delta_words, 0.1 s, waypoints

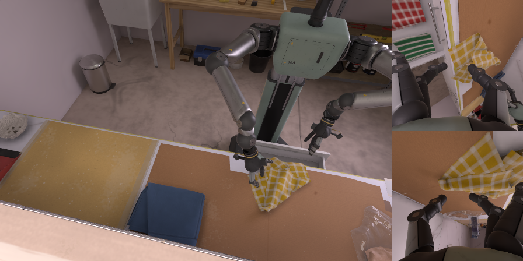R 286 992 490, 36 89 -29, 51 8 86, 44, tips 0 -32 145, 23 102 129, 0 30 146, -23 103 129. L 588 1039 674, -31 83 -47, -31 -56 -77, 40, tips 0 30 145, 23 -100 132, 0 -28 146, -23 -101 131. Base. Camera 1979, 0 79 61, 100 -1 0

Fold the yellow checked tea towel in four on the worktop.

R left 1 away 11 tipaway 2 cw 3 tipright 2 open 1t500500500i500500500m500501500r500500500 L right 3 down 3 tipnear 1 cw 2 close 1t500500500i500496496m500500500r500498498 B500500500
